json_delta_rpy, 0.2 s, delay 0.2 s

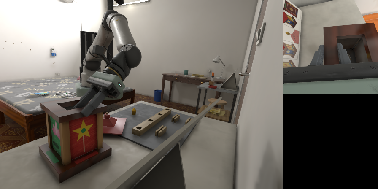R 727 -119 171, 29 -70 -66, -92 -39 0, 32. Base. Camera 1138 -149 320, -87 44 -25, 43 90 7

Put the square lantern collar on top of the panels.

{"arm": {"position": {"x": 0.1, "y": 0.0, "z": -1.0}, "rotation": {"roll": 0.1, "pitch": 0.0, "yaw": 0.0}, "grip": 0.46}}
